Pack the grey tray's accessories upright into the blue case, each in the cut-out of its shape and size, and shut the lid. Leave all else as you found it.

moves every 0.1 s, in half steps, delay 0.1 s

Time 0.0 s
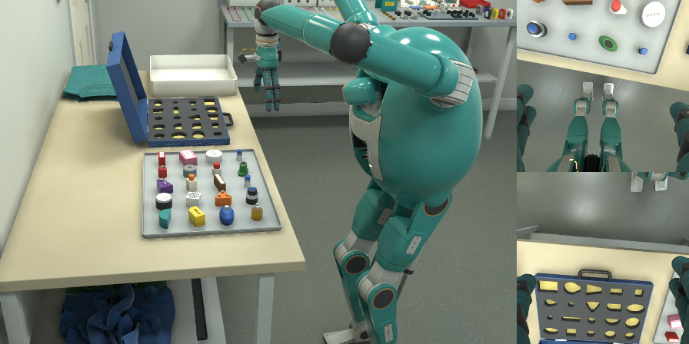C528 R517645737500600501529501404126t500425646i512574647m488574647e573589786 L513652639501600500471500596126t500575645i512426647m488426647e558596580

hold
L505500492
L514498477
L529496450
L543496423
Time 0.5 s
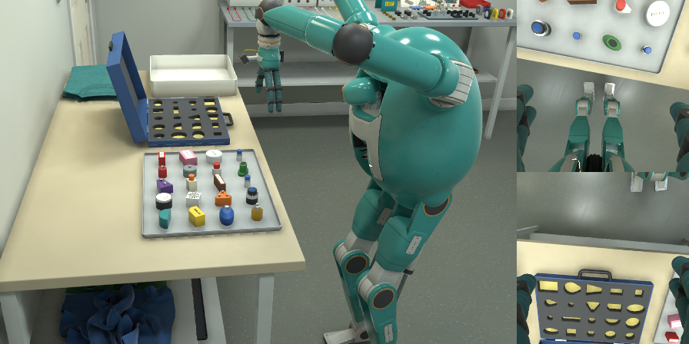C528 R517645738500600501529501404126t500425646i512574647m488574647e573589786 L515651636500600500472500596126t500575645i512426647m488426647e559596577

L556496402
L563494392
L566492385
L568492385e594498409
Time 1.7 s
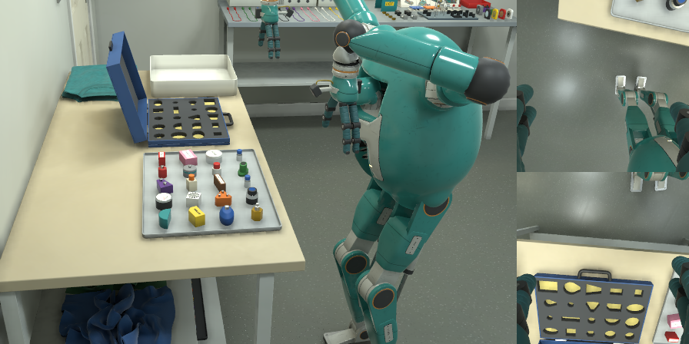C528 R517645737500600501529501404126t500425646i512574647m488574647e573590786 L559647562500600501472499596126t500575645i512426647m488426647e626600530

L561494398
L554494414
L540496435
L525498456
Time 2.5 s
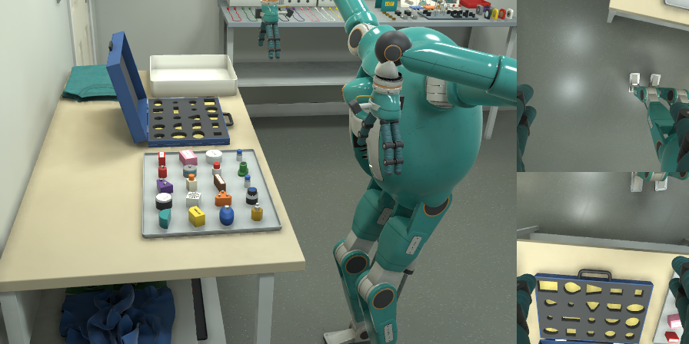C528 R517645737500600501529501404126t500425646i512574647m488574647e573590786 L573646540500600500471500596126t500575645i512426647m488426647e646602531

hold
hold
R498500502500498500500
R494500504498494500500
R490500507496486502500
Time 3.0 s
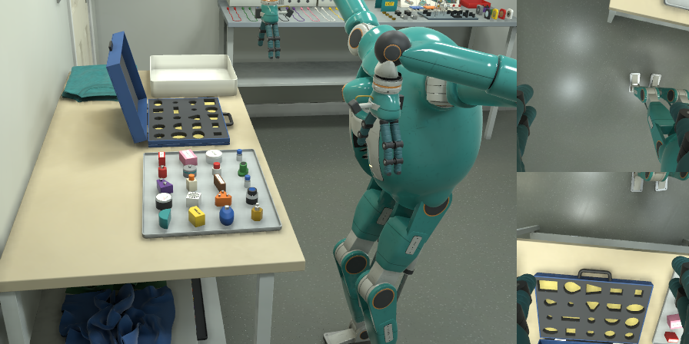C528 R516645738500600500531500405126t500425646i512574647m488574647e573590786 L573646540500600500471500596126t500575645i512426647m488426647e645602531

R487500511496478502500
R483500513496472502500e493524513
R479502513494466502500e489532515
R475504512492460505500e483538513
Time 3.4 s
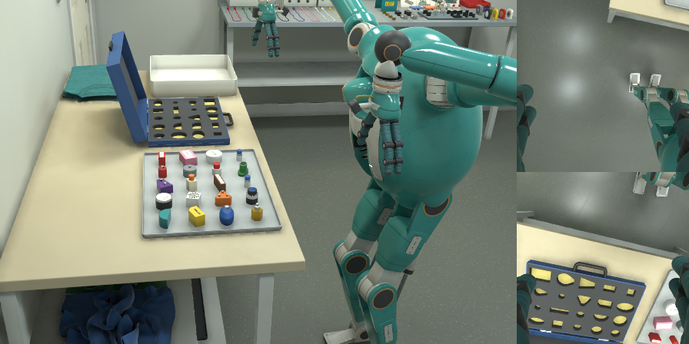C528 R512645740499600496549497413126t500425646i512574647m488574647e571595789 L573646540500600500471500596126t500575645i512426647m488426647e645602531

R471506510494454504500
R468508504496448504500
R466510500496442504500e462542503
R463510492496438504500e458534495
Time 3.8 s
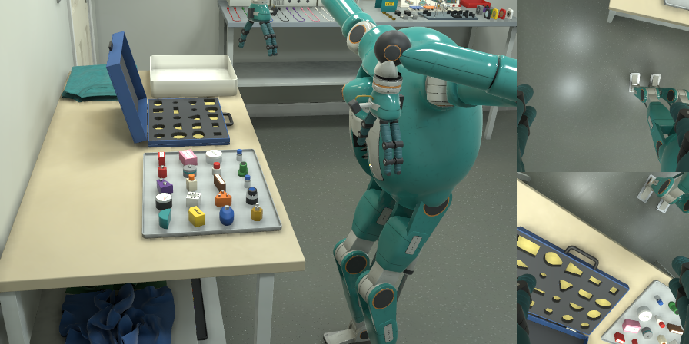C528 R506647741499600491578496438126t500425646i512574647m488574647e565604790 L573646540500600500471500596126t500575645i512426647m488426647e645602531

R463508486500436504500e453530489
R465508480502436506500e453526485
R464504476502436506500e452516479
R466500474504438504500e452512475
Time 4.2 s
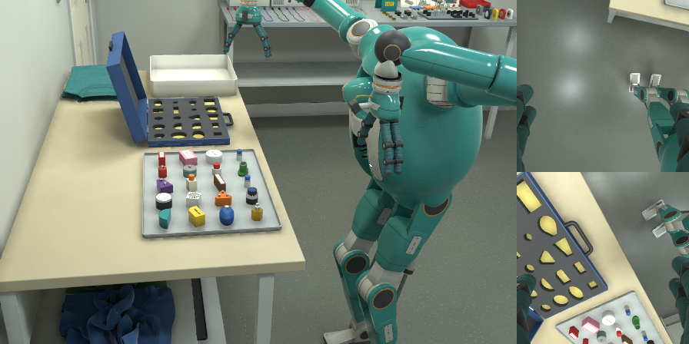C528 R498648737500600491598498481126t500425646i512574647m488574647e555610787 L572646540500600500471500596126t500575645i512426647m488426647e645601531

R470498472506442504500e454508473
R474496474506448504500e460502473
R478494477508454503500e464496472
R481492479506462504500e474492478
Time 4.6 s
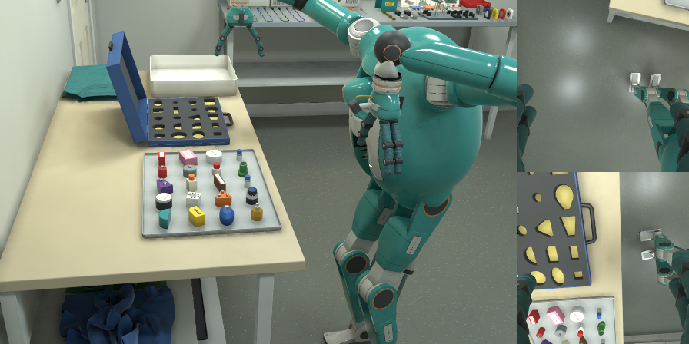C528 R492647732501600497598500521126t500425646i512574647m488574647e546610781 L572645540500600500471500596126t500575645i512426647m488426647e645601531

R485496483506472502500e479496481
R489492489504480502500e487494487
R496498494502488502500
hold
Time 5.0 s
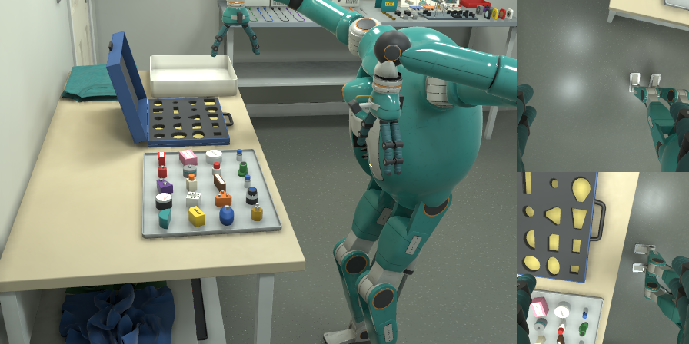C528 R490646729501600500593500536126t500425646i512574647m488574647e542609778 L572646540500600500471500596126t500575645i512426647m488426647e645601531

R500500500
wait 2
R500504498 L500504500
R496522498502500496500e486526499 L496520498502500498500e492514497
R496544498e476554500 L494540498502500496500e488528497
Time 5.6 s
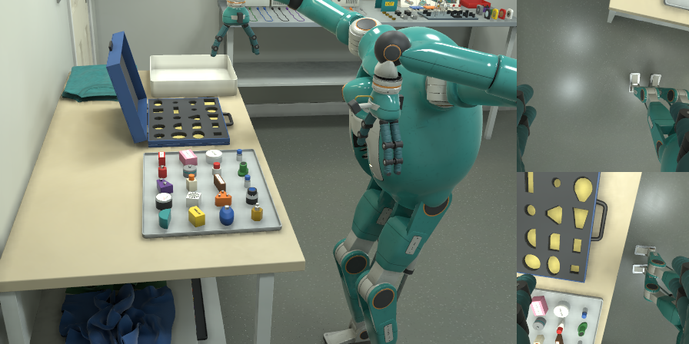C528 R490646729500600500593500537126t500425646i512574647m488574647e542609778 L572646540500600500471500596126t500575645i512426647m488426647e645601531

R496560498502500496500e478568505 L496556498502500496500e492534501
R498544502e489558509 L500546500e507522512
R504536502e493554509 L504538502498500502500e511512519
R506528502498500502500e494550506 L504530502e514506525
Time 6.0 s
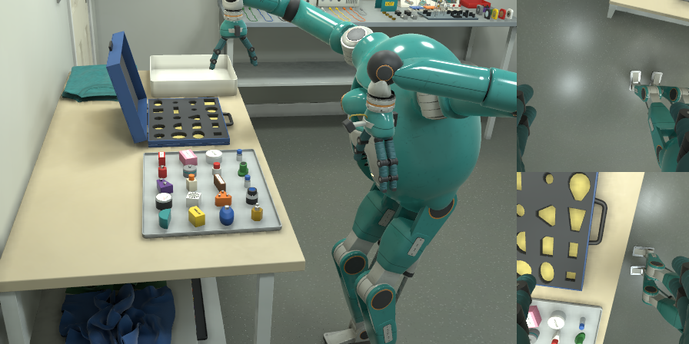C528 R489658729502600501593497537126t500425646i512574647m488574647e538625779 L572658540503600501471500596126t500575645i512426647m488426647e645608532

R504514502498500504500e494546504 L504516502498500504500e514502531
R502500502e494532502 L502502502500500504500e514492529
R502492500500500502500e498512500 Le509488517
hold
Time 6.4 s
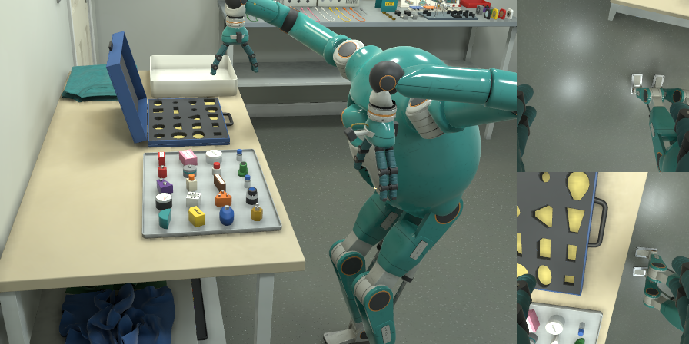C528 R490660729500600500593500537126t500425646i512574647m488574647e537631780 L572660540500600500471500596126t500575645i512426647m488426647e647607538

L500504498
R500506500
hold
hold
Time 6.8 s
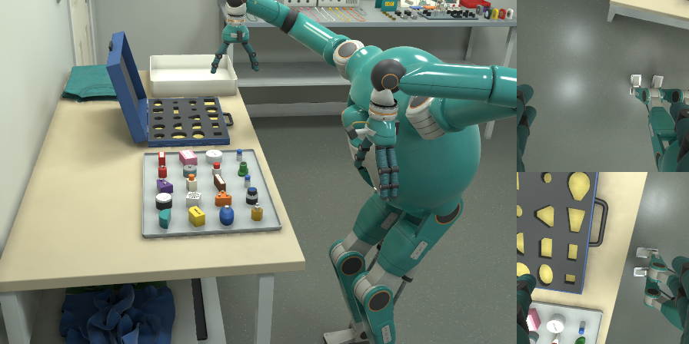C528 R490660729500600500593500537126t500425646i512574647m488574647e537631780 L572660540500600500471500596126t500575645i512426647m488426647e647606538

hold
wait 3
R500500500
B503503500
B508509500
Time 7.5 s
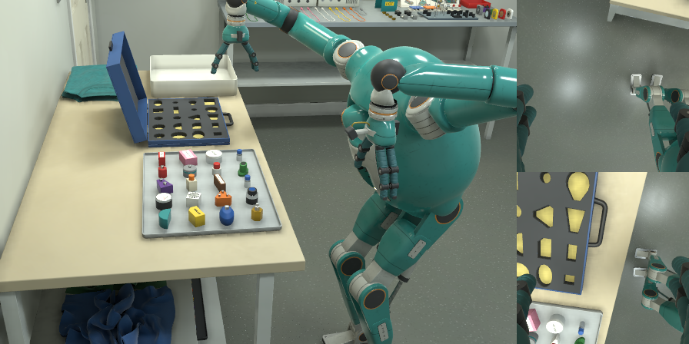C528 R490660729500600500593500537126t500425646i512574647m488574647e537631779 L572660540500600500471500596126t500575645i512426647m488426647e647606537

B514516501
L498504494500500500500 B519522501
B523526501
B526530501
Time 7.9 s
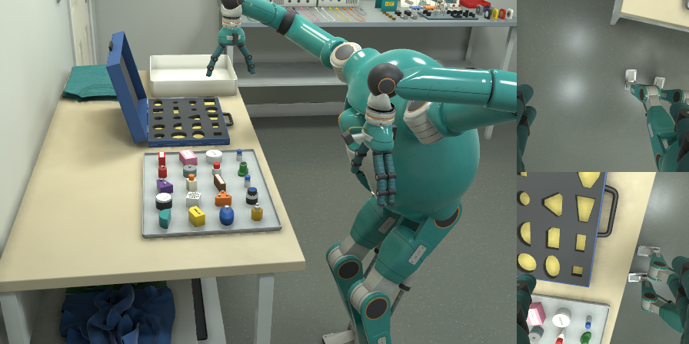C528 R486660720500600500593500537126t500425646i512574647m488574647e533631772 L569660531500600500471500596126t500575645i512426647m488426647e644606531

B529533501
B531535501
B531535501
B530534501
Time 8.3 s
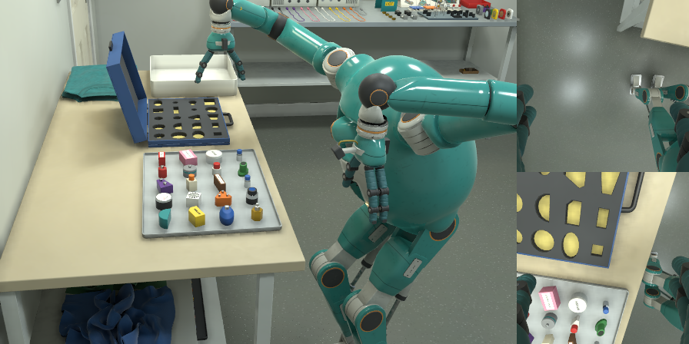C528 R476660700500600500593500537126t500425646i512574647m488574647e523631750 L560661511500600500471500596126t500575645i512426647m488426647e635606509

B528532501
B526530501
B522525501
B517520501
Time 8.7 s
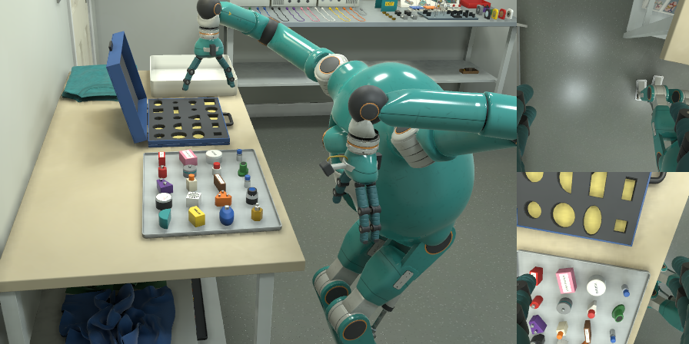C528 R470660685500600500593500538126t500425646i512574647m488574647e517631738 L554661497500600500471500596126t500575645i512426647m488426647e630606497

B512514501
B507508501
hold
hold
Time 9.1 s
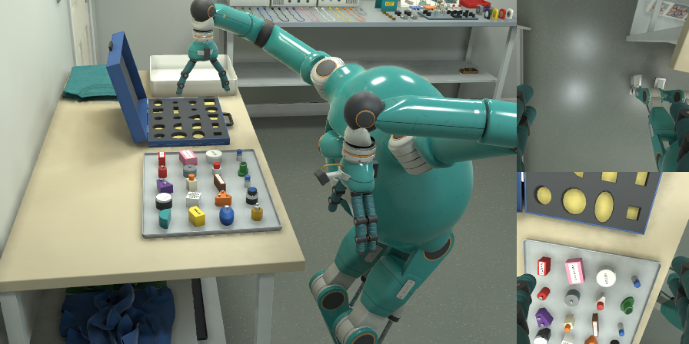C528 R467660678500600500593500538126t500425646i512574647m488574647e513631729 L551661490500600500470500595126t500575645i512426647m488426647e626606489

hold
hold
hold
R495500484t500503500i500497500m500497500e487504491
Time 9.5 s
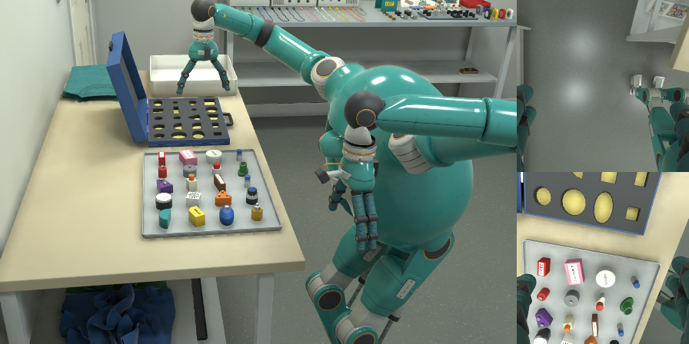C528 R467660679500600500593500538126t500425646i512574647m488574647e514631730 L552661490500600500470500595126t500575645i512426647m488426647e626606489

R488500467t500512500i500489500m500489500e472504478
R478502439i500488500m500488500e451502461
R468506416500498500500t500510499i500489499m500489499e442494446
R466536410500496500500t500507499i500490499m500490499e446496443
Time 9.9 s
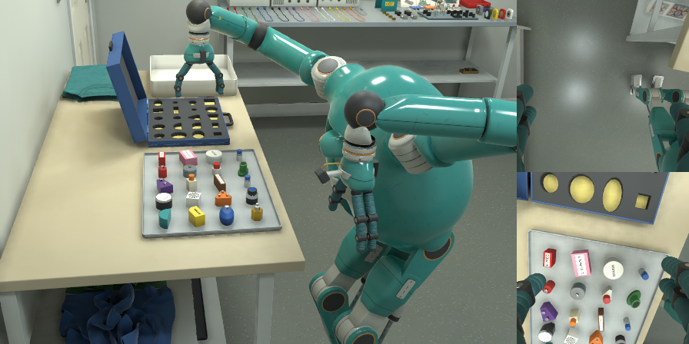C528 R462661667500600500592500538106t500437646i512561647m488561647e504631721 L552660490500600500470500595126t500575645i512426647m488426647e627606489

R470574418500496500500t500506500i500489500m500489500e455520453
R478600443500496502500t500506500i500488500m500488500e472534474
R488614467500496502500t500506500i500487500m500487500
R495606484t500508500i500488500m500488500
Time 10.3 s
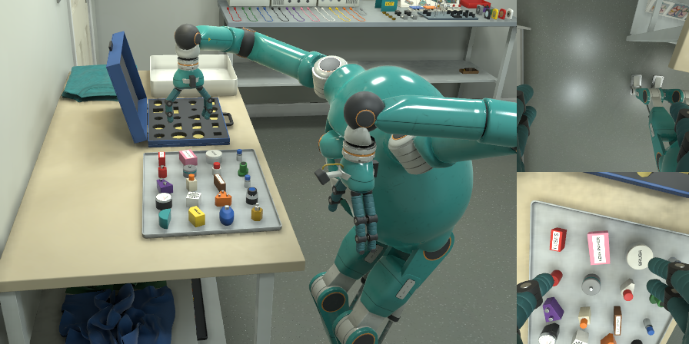C528 R458677654500600501591500541088t500444646i512549647m488549647e498635715 L552661490500600500470500595126t500575645i512426647m488426647e626606489

R497588492498498500500t500508500i500488500m500488500
R498560498t500509500i500490500m500490500
R500538500t500509500i500495500m500495500
R500518500t500509500i500496500m500496500
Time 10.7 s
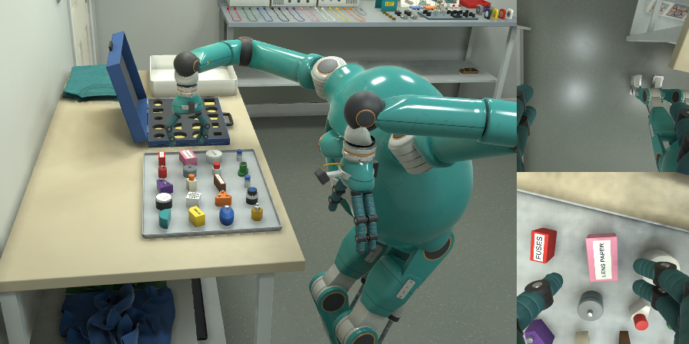C528 R457695652500600501591500542063t500455646i512535647m488535647e497643715 L552661490500600500470500595126t500575645i512426647m488426647e626606489

Rt500509500
Rt500502500i500496500m500496500
Rt500511498i500490498m500490498
R500502502t500502500i500499500m500499500
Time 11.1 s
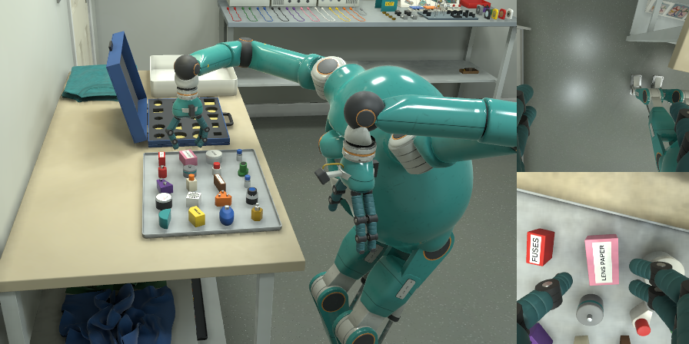C528 R457695652500600501591500542051t500463645i512531646m488531646e497643715 L552661490500600500470500595126t500575645i512426647m488426647e626606489

R500510502t500512498i500494499m500494499
R500518502t500499501i500505501m500505501
R500530502502498502500
R498540502
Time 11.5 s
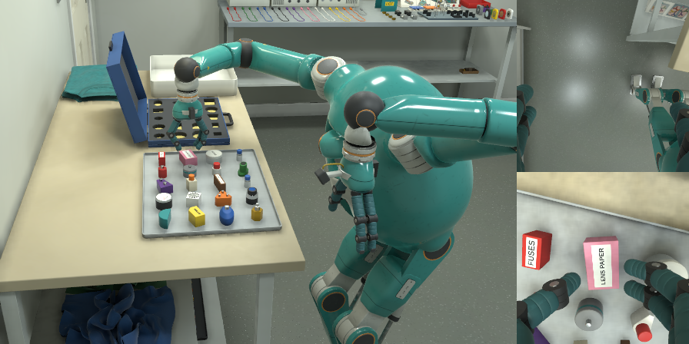C528 R457699653499600501590500543046t500467645i512531646m488531646e498644715 L552661490500600500470500595126t500575645i512426647m488426647e626606489

R500536500
R500522500
R500510500
hold
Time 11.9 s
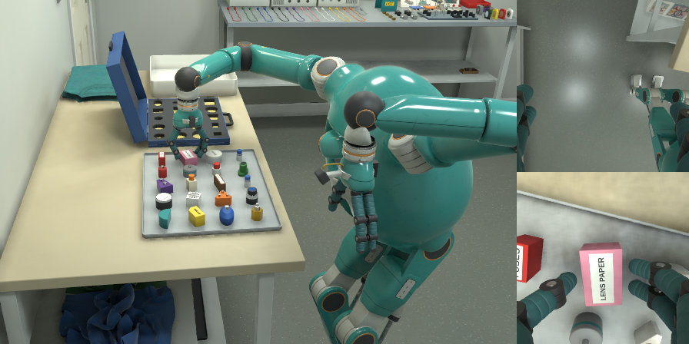C528 R457705653499600501590500543050t500466646i512533647m488533647e498646716 L552661490500600500470500595126t500575645i512426647m488426647e626606489

hold
Rt500504500i500496500m500496500
Rt500505500i500495500m500495500
Rt500505500i500495500m500495500
Rt500505500i500495500m500495500
Rt500506500i500495500m500495500
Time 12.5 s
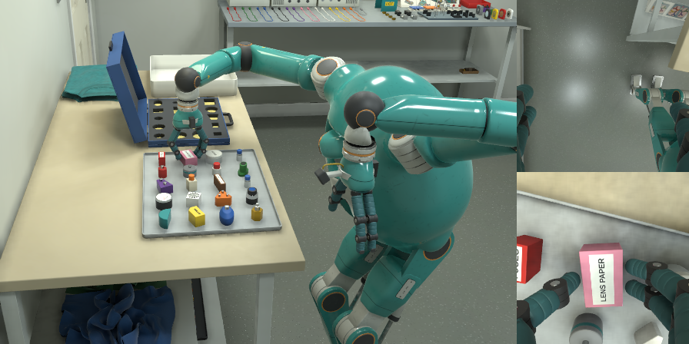C528 R457705653499600501590500543041t500470646i512528647m488528647e498646716 L552661490500600500470500595126t500575645i512426647m488426647e626606489

Rt500506500i500495500m500495500
Rt500501500i500495500m500495500
Rt500503499i500498499m500498499
Rt500507498i500496499m500496499
Rt500511497i500494498m500494498
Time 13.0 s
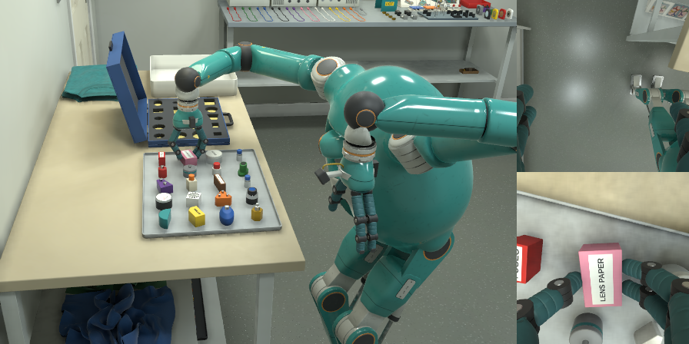C528 R457705653499600501590500543035t500473646i512525647m488525647e498646716 L552661490500600500470500595126t500575645i512426647m488426647e626606489

hold
Rt500510497i500493498m500493498
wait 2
R500486500
R500466504
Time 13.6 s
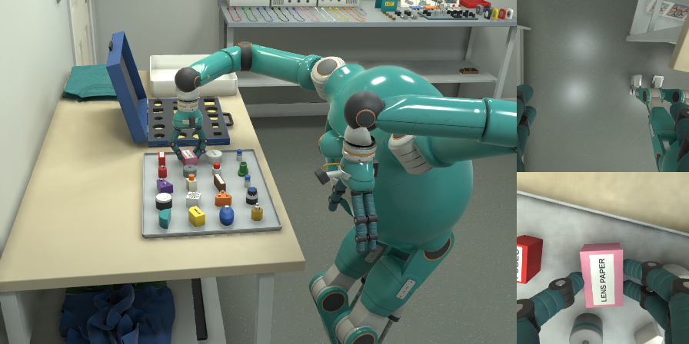C528 R457704653499600501590500543033t500475646i512525647m488525647e498646716 L552661490500600500470500595126t500575645i512426647m488426647e626606489

R501444520
R505432544500502500500
R505438578500506500500
R507454604500506498500
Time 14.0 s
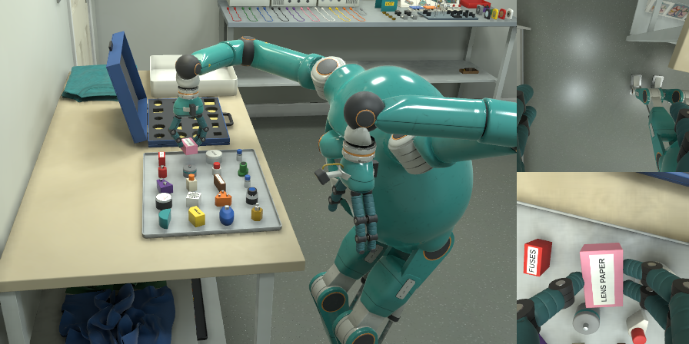C528 R457694658499600501591501542033t500475645i512525647m488525647e500641719 L552661490500600500470500595126t500575645i512426647m488426647e626606489

R508470618500508498500
R508482622500510500500
R510492622502510500500
R510496622502510500500
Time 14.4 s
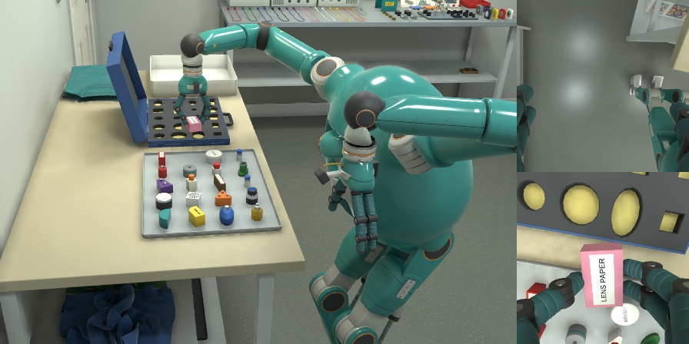C528 R459687685499600501593500536033t500475645i512525647m488525647e519629733 L552661490500600500470500595126t500575645i512426647m488426647e626606489

R508498624502508500500
R508498624502508500500
R508500624500510500500
R508500624500510500500
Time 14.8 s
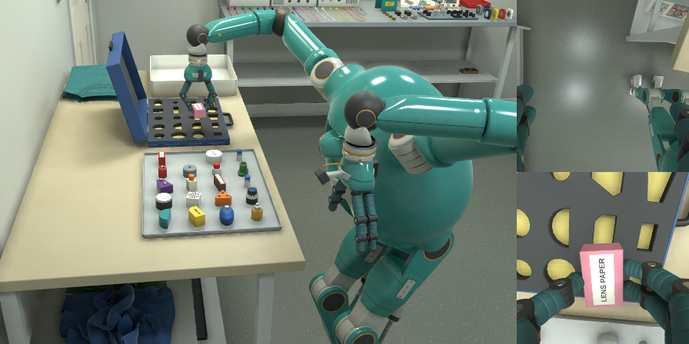C528 R461686711500600502595499530033t500475645i512525647m488525647e532619737 L552661490500600500470500595126t500575645i512426647m488426647e626606489

R508500624502510502500
R508500624502510502500e522490505
R508500624502510500500
R508502622502508500500
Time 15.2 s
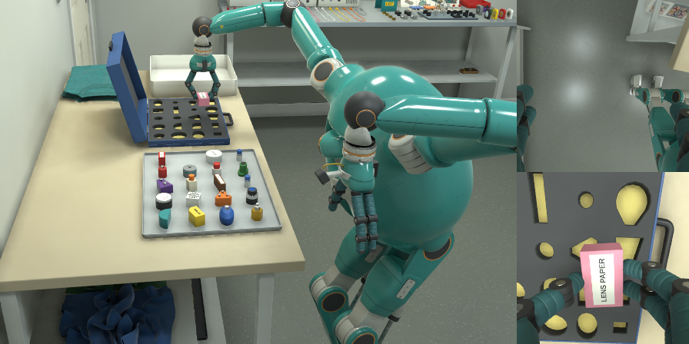C528 R463686738500600502597500522033t500475645i512525647m488525647e537616737 L552661490500600500470500595126t500575645i512426647m488426647e626606489

R510510620502508500500
R508520614502508500500
R506532592
R504542566502502500500
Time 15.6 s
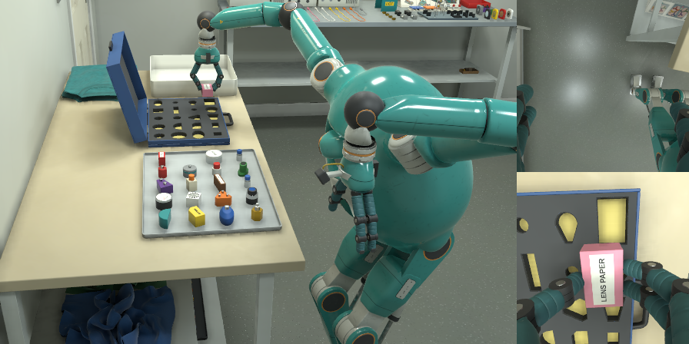C528 R465689763500600502599499517033t500475645i512525647m488525647e534620738 L552661490500600500470500595126t500575645i512426647m488426647e626606489

R503540538
R501530516
R500516504
hold
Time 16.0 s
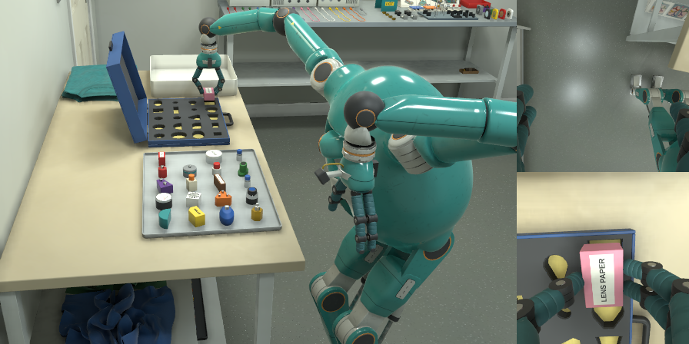C528 R466697770501600502599499516033t500475645i512525647m488525647e532623738 L552661490500600500470500595126t500575645i512426647m488426647e626606489

hold
hold
hold
R502502500
R504506498498502500500
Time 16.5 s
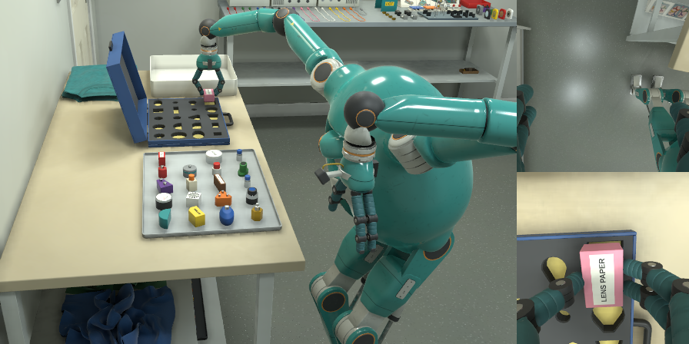C528 R466697770500600503599499516033t500475645i512525647m488525647e532623738 L552661490500600500470500595126t500575645i512426647m488426647e626606489

R504508498
R504508500498500500500
R502508500
R500510500
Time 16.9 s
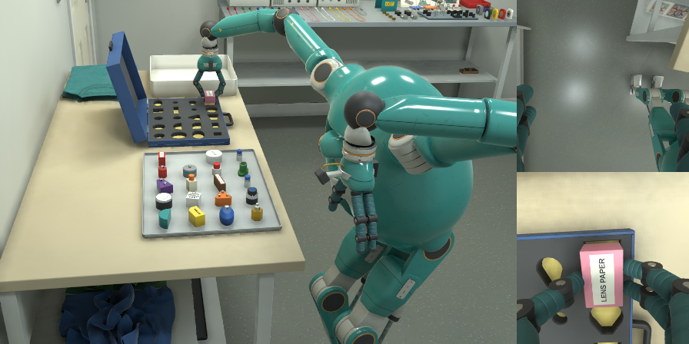C528 R466699770500600501599499516033t500475645i512525647m488525647e532623738 L552661490500600500470500595126t500575645i512426647m488426647e626606489

R500512498
R500510500
R500510500
R500510500
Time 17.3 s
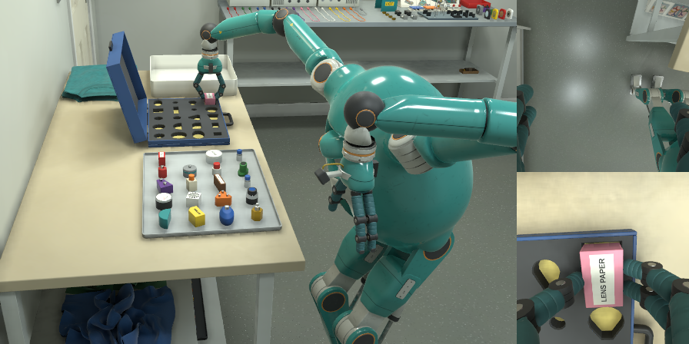C528 R466701770500600501599499516033t500475645i512525647m488525647e531623738 L552661490500600500470500595126t500575645i512426647m488426647e626606489

R500510500
R500510500
hold
hold
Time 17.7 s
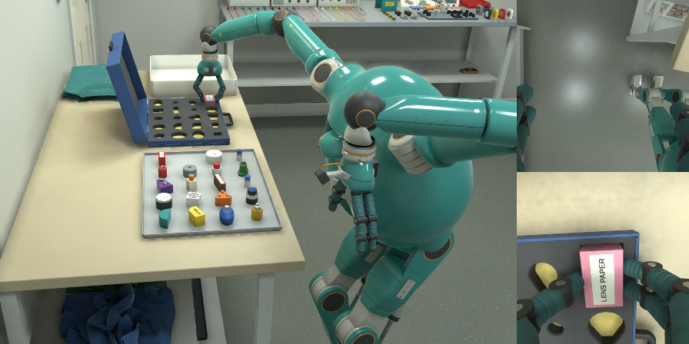C528 R466703770500600501599499516033t500475645i512525647m488525646e531624738 L552661490500600500470500595126t500575645i512426647m488426647e626606489

hold
Rt500505499i500496499m500496499
Rt500499500i500499500m500499500
Rt500498500i500502500m500502500
Rt500498500i500503500m500503500
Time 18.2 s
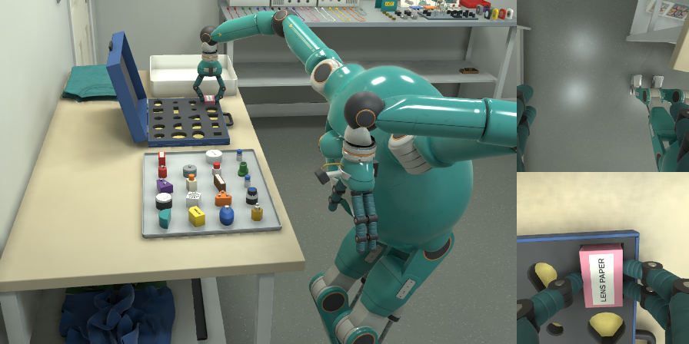C528 R466703770500600501599499516036t500472646i512526647m488525647e531624738 L552661490500600500470500595126t500575645i512426647m488426647e626606489

Rt500497500i500504500m500504500
Rt500494500i500506500m500507500
hold
Rm500504500
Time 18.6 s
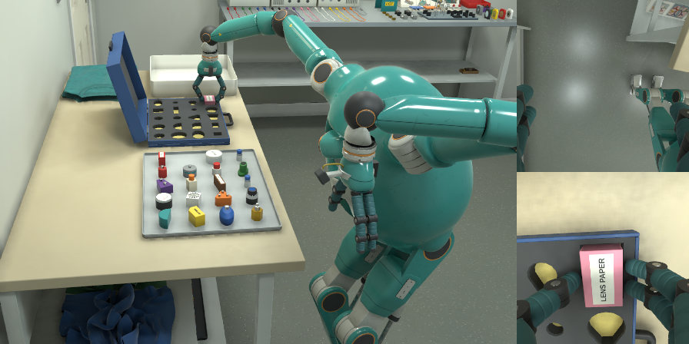C528 R466703770500600501599499516045t500468646i512530647m488530647e531624738 L552661490500600500470500595126t500575645i512426647m488426647e626606489

Rt500499500
hold
R500492500
R500476498m500502500
R503458480m500501500
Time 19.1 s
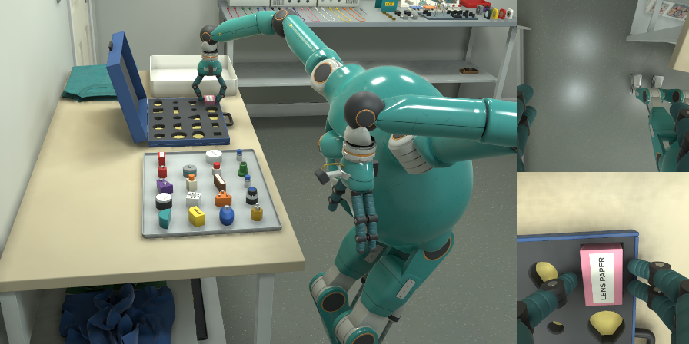C528 R466701770500600501599499516049t500467646i512532647m488533646e532623738 L552661490500600500470500595126t500575645i512426647m488426647e626606489

R506448447
R510452415m500499500
R511470389498500500500
R514488377e530472498
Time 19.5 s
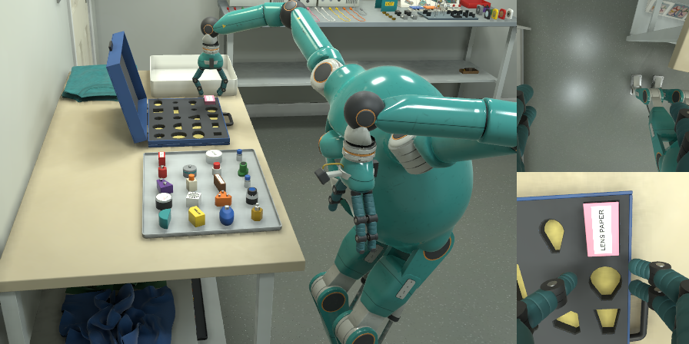C528 R468692753500600501599500516049t500467646i512532647m488533646e539614737 L552661490500600500470500595126t500575645i512426647m488426647e626606489

R515496373498502498500e522484501
R513500373
R513502371
R515502371498502500500
